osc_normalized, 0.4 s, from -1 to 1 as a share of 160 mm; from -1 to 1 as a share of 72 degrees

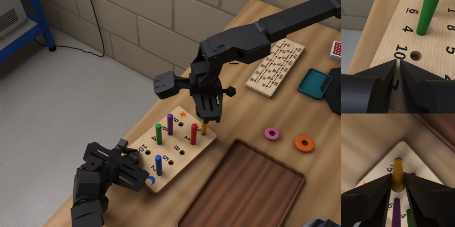R 349 -96 99, 0 -1 -100, -64 77 0, 13. L 447 52 30, 8 -75 -66, -100 -7 -4, 4. Camera 132 341 771, 34 -48 -81, -82 -58 -1

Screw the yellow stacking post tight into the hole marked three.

[0.004, -0.013, -0.004, -0.004, -0.004, -0.696, 0.92, 0.000, 0.000, 0.000, 0.000, 0.000, 0.000, 0.87]
